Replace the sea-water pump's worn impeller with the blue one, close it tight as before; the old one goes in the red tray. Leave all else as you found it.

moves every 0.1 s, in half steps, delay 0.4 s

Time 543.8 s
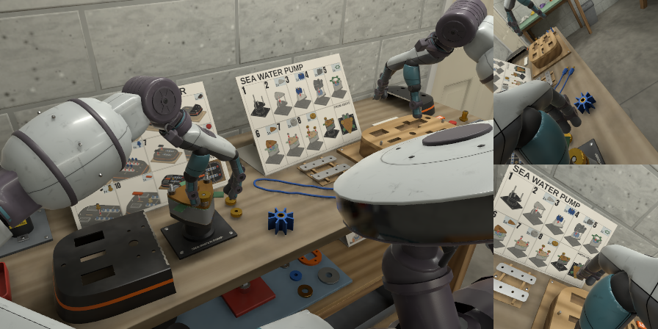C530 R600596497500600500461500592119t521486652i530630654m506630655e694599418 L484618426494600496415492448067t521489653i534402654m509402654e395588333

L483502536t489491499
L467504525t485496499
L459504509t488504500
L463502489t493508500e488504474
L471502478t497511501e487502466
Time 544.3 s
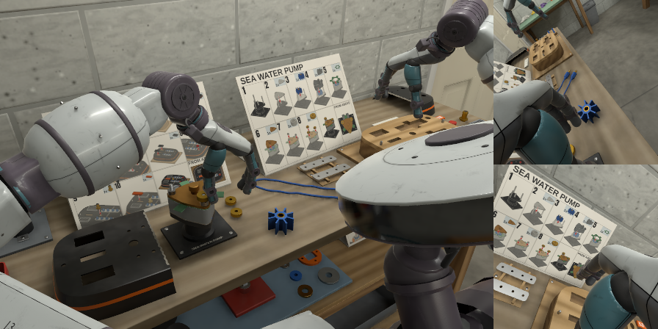C530 R601596497500600501461499592119t521486652i530630654m506630655e694599418 L489618432494600496416493447054t530476653i534402654m509402654e398588340

L485500468t502511501
L501500465t505509501
L516500470t507505501
L526500480t509501501
L533498493t509497501
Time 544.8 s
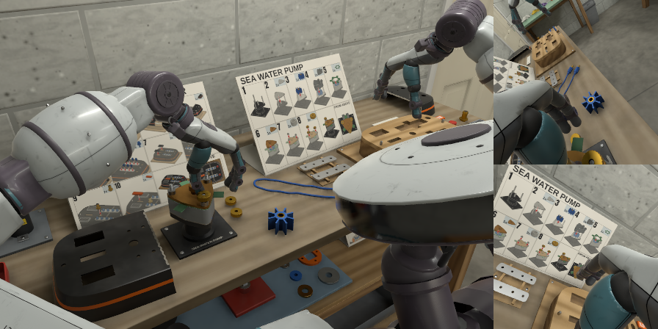C530 R600596497500600500461499592119t521486652i530630654m506630655e694600418 L480618431494600496415493448057t513479652i534402654m509402654e396589334

L534498507t507493500
L527500523t504490500e512492530
L515500534t500488499e512492530
L500500537t494488499e509496523
L485502534t491491499e505502515
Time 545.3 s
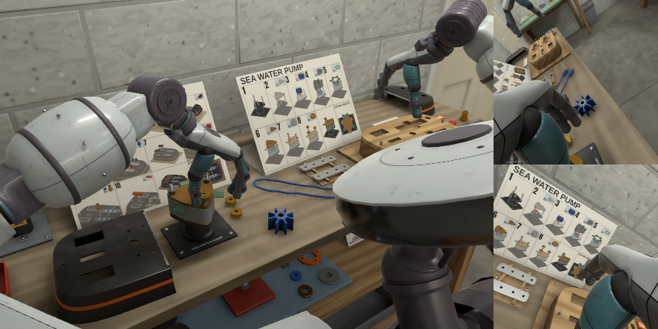C530 R600596497500600501461499592119t521486652i530630654m506630655e694600418 L486618426494600496415493448070t523492654i534402654m509402654e396589334

L469502527t489494500e498506500
L460502513t486502500e494506489
L460504492t487509501
L466504476t490515501
L481502467t497517502
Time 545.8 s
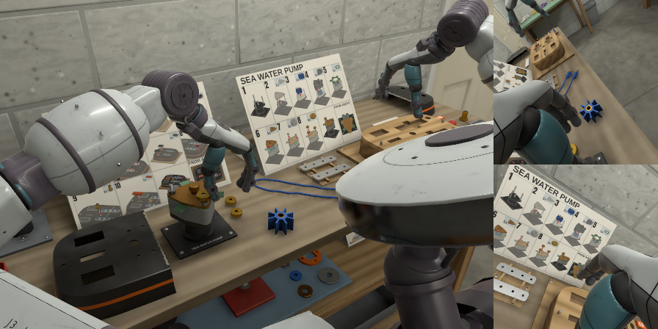C530 R601596497500600501461499592119t521486652i530630654m506630655e694599418 L488618433494600496416493447050t530472652i534402654m509402654e398587339

L498500464t503514501
L516500468t506509501
L528500480t507504501
L532500495t506500501
L533500509t505495500e511488524
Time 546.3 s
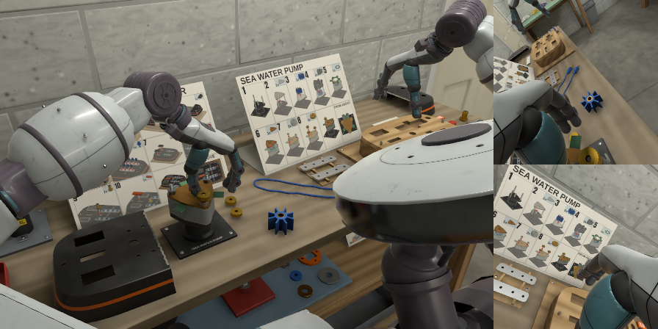C530 R600596497500600500461500592119t521486652i530630654m506630655e694599418 L480618429494600496415493448060t512482652i534402654m509402654e395589332

L525500523t504491500e512490530
L515500534t501487500e513494532
L500500537t495485500e509500525
L483500536t490486499e505502515
L469500529t488488499e500504502
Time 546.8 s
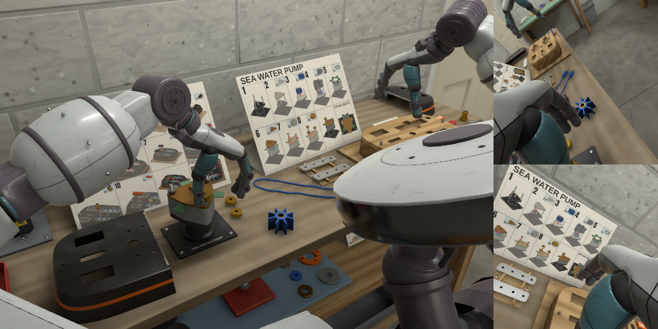C530 R600596497500600501461499592119t521486652i530630654m506630655e694599418 L487618427494600496415493447073t525495653i534402654m509402654e397588336

L461502518t480491499
L458504503t478502500
L462506484t481511501
L477506468t489517502
L492504463t497518502
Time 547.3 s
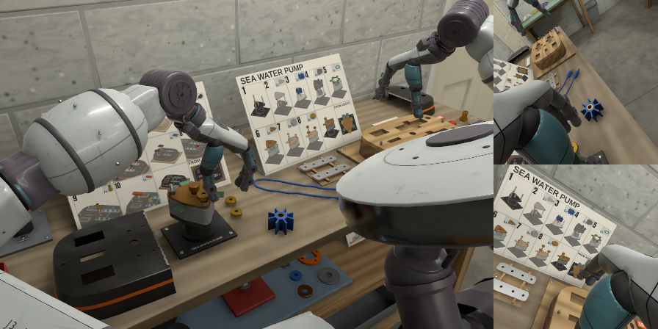C530 R601596496500600501461499592119t521486652i530630654m506630655e694599418 L486617433494600496416493446048t534470651i534402654m509402654e398587338

L501500477t503514501
L503500493t507508501
Lt508504501
Lt508501501
Lt507498501
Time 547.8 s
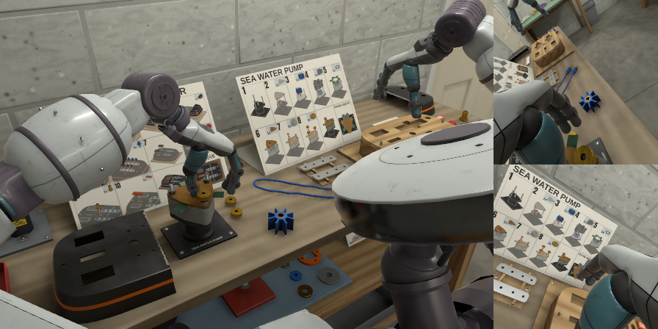C530 R600596497500600501461499592119t521486652i530630654m506630655e694599418 L480618428494600497415493447061t510483652i534402654m509402654e395589332

Lt504496500
L509498494t502495500
L520498488t501494500
L530498489t501493500e505490505
L535498501t502492500e508486517
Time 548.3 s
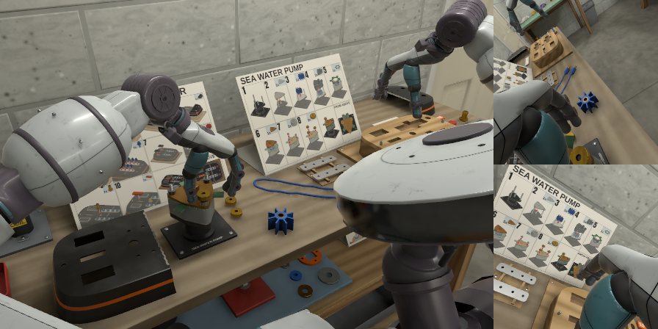C530 R601596497500600500461499592119t521486652i530630654m506630655e694599418 L481618428494600496415493448066t521488654i534402654m509402654e395589332

L532498516t501490499
L525500530t498488499
L508502537t495488499
L490502539t492492499
L474502530t488496499
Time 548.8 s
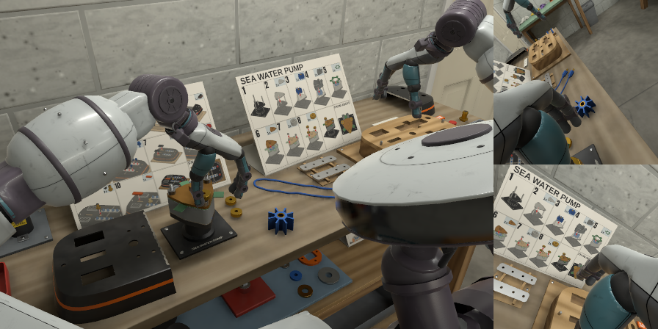C530 R600596497500600501461499592119t521486652i530630654m506630655e694599418 L486617426494600496415493447067t525489654i534402654m509402654e396587334

L464502516t490503500
L465502497t495507501
L470502484t498509501e488502472
L482500473t502509501
L495500466t504507501
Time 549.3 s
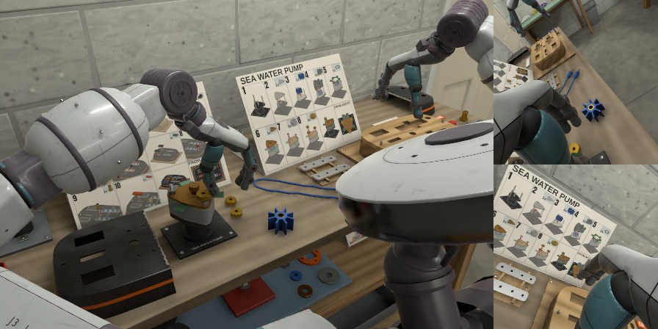C530 R601597497500600500461500592119t521486652i530630654m506630655e694599418 L486617434494600496415493447050t520472652i534402654m509402654e398588339

L486496464505500493500t506504501
L466490466511500483500t507500501
L462490475510500481500t504499500
L479496488t502498500
hold
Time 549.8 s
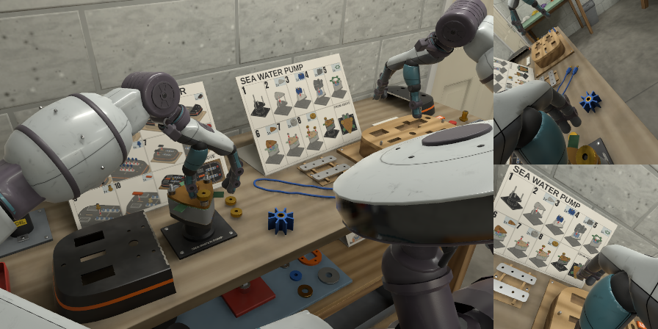C530 R601596497500600500461499592119t521486652i530630654m506630655e694599418 L480618428494600497415494448063t516485653i534402654m509402654e394590330

hold
Lt500499500
hold
hold
L498500498
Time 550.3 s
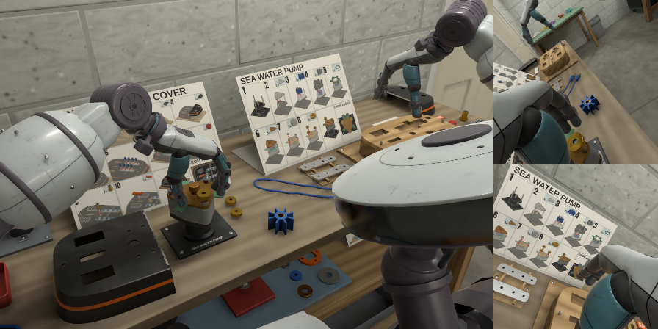C530 R601596497500600501461499592119t521486652i530630654m506630655e694599418 L475616424504600503415505448061t522483653i534402654m509402654e392594321

hold
hold
hold
hold
Lt500496500i500504500m500504500
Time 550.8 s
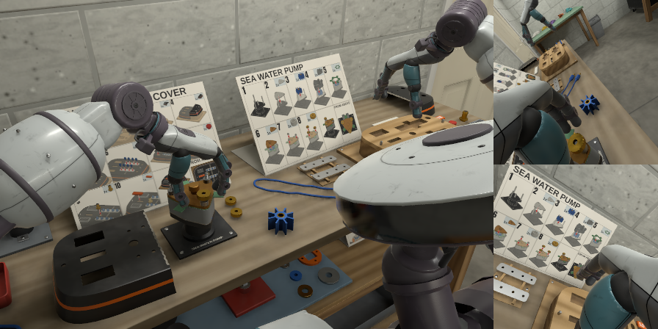C530 R601596497500600501461499592119t521486652i530630654m506630655e694599418 L475616424504600503415504448061t522483653i534402654m509402654e392594321

Lt500493500i500507500m500507500
Lt500490500i500510500m500510500
Lt500489500i500511500m500511500
Lt500489500i500511500m500511500
Lt500490500i500511500m500511500
Lt500490500i500507500m500505500
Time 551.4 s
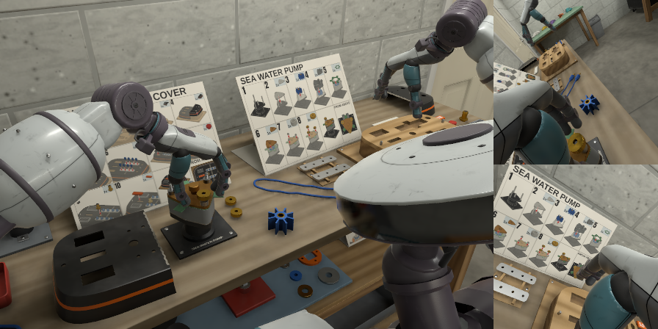C530 R601596497500600500461499592119t521486652i530630654m506630655e694599418 L475616424504600502415504448047t522476653i534409655m509409654e392594321

Lt500500499i500501499m500501499
L498500498t500494497i499503498m499504497
Lt501486495i499507497m499508496
Lm499507497
Lt501487496i499508498m500508497
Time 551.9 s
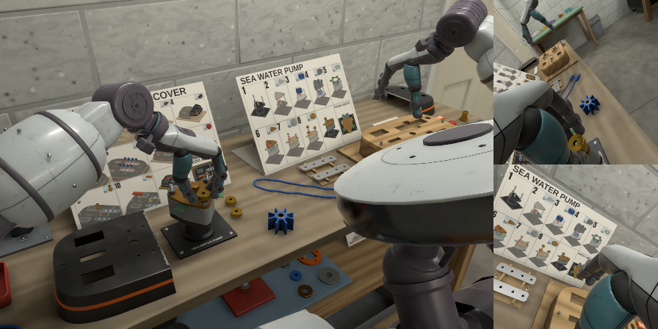C530 R601596497500600500461499592119t521486652i530630654m506630655e694599418 L475616424504600502415504448024t522464654i534420655m509419655e392594321

Lt502485496i498509498m500509497
Lt501487497i498508498m500508498
Lt501490497i499507498m500506498
L498500500t501487496i499508497m500508497
Lt502484495i499510497m500509496
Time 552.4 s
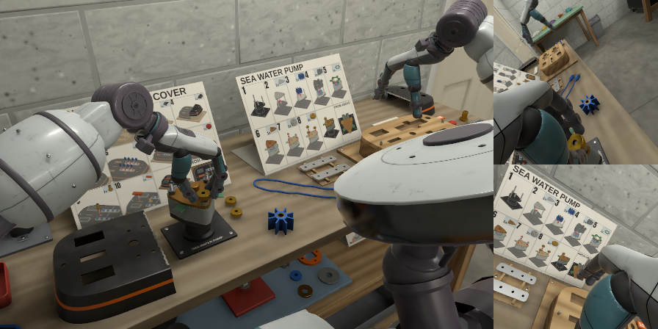C530 R601596497500600500461499592119t521486652i530630654m506630655e694599418 L475616424504600502415504448021t522461652i534420654m509420653e392594321

hold
L500498500
L500496500
L500494500t501487496i498508498m499507497
L500494500t501491497i498506498m499505498
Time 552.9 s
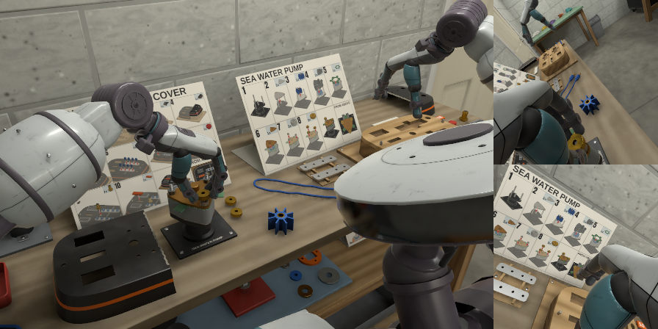C530 R601596497500600500461499592119t521486652i530630654m506630655e694599418 L475616424504600502415504448020t522461652i534421654m509421654e392594321

L500492500e499490496
L500484500500496500500
L502470500500492500500i499506499
L522478506500482500500
L554506515500468500500t501489497i499507498m500506498
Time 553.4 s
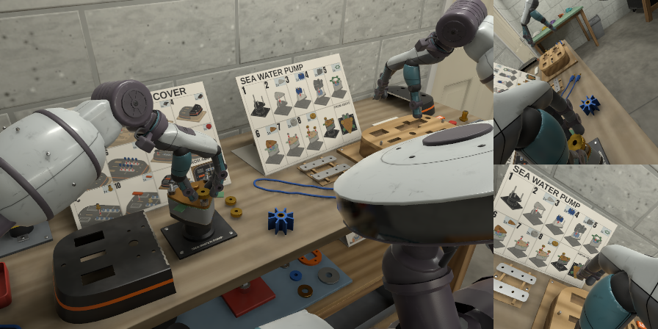C530 R601596497500600500461499592119t521486652i530630654m506630655e694599418 L475615424504600503415504448021t522462652i533421654m508421653e392593321

L578534520500458500500t501487497i499508498m500507498e510480529
L589546524500452500500t501485497i499509498m500508498e514470538
L582562520502448500500t501482495i499510497m500509497
L564580513502446502500t502481494
L540596508502448500500t502479494i498512497m500511496
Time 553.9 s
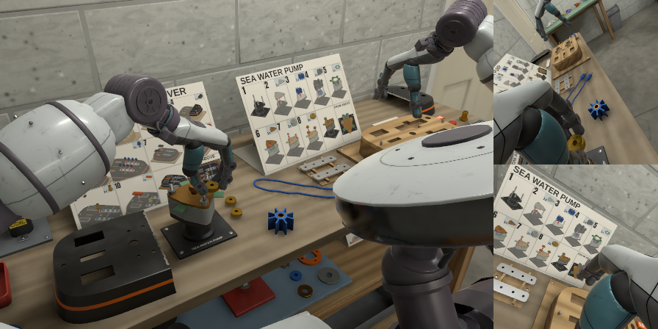C530 R601596497500600501461499592119t521486652i530630654m506630655e694600418 L485614427503600502429504430021t521462652i533421654m508421653e393588325

L519602502502450500500i498511497
L506594499502458500500e505526523
L502574498502466500500e504522520
L502554498502478502500e506520519
L502536500502490502500e505516513
